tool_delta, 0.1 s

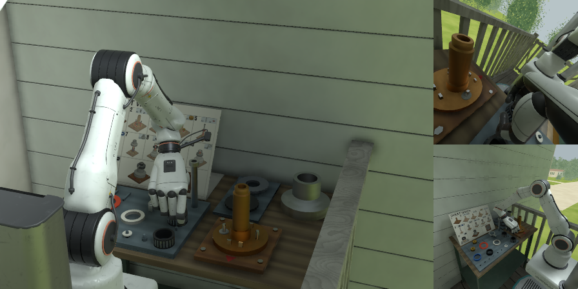R -92 879 1397, 10 99 -4, 0 -4 -100, 13, tips 24 42 154, 25 91 157, 9 62 105, -14 56 92, -31 56 81. Base. Camera 952, 0 42 91, 100 -1 0

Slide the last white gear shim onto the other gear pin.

R434503493502500465499t500499500i500500500m500500500r500501501l501500501 B500500500
